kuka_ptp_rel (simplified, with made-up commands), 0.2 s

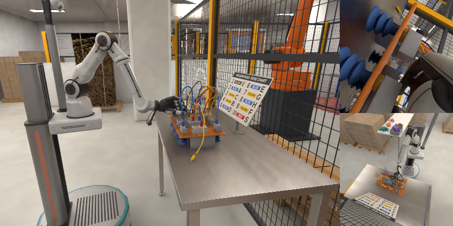R joints 31 35 123 -16 -75 -49, 708 -254 1012, 81 -56 -18, 57 82 1, 13, tips 24 42 155, 25 90 157, 9 63 95, -14 60 83, -31 58 75. Torso joints 588. Base. Camera 205 -1385 1368, 31 91 -28, 95 -32 -1

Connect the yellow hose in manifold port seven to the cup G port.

PTP_REL {A1 -1.30, A2 -2.47, A3 3.67, A4 3.71, A5 -1.02, A6 -0.87}
GRIP(17.5)
SET_thumb({thumb_x 0.8, thumb_y 1.9, thumb_z 0.0})
SET_index({index_x 1.0, index_y -3.3, index_z 0.6})
SET_middle({middle_x 0.0, middle_y -0.1, middle_z 5.3})
SET_ring({ring_x 0.1, ring_y -1.7, ring_z 5.1})
SET_little({little_x 0.1, little_y -1.6, little_z 4.9})
